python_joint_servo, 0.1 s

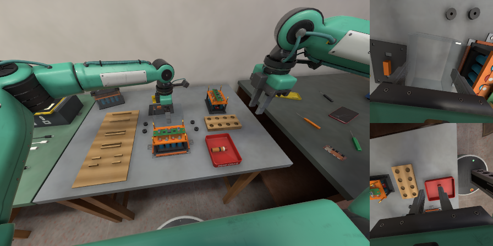R joints 129 64 -103 123 -64 100 -31, 429 -298 204, 0 0 -100, -100 0 0, 31. L joints 104 16 -101 87 103 -83 -21, 604 1 63, 0 -1 -100, -100 0 0, 94. Torso joints 524. Base. Head -8 45. Camera 136 -13 457, 70 -10 -71, -14 -99 0
right.servo_j([2.252, 1.110, -1.792, 2.140, -1.109, 1.743, -0.539])
right.gripper.move(0.031)
left.servo_j([1.808, 0.278, -1.768, 1.520, 1.804, -1.446, -0.363])
left.gripper.move(0.094)
torso.move(0.524)
base.move(0.000, 0.000, 0.000)
head.move(-0.144, 0.779)

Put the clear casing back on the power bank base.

left.servo_j([1.813, 0.277, -1.764, 1.517, 1.809, -1.454, -0.365])
left.gripper.move(0.088)
head.move(-0.142, 0.779)
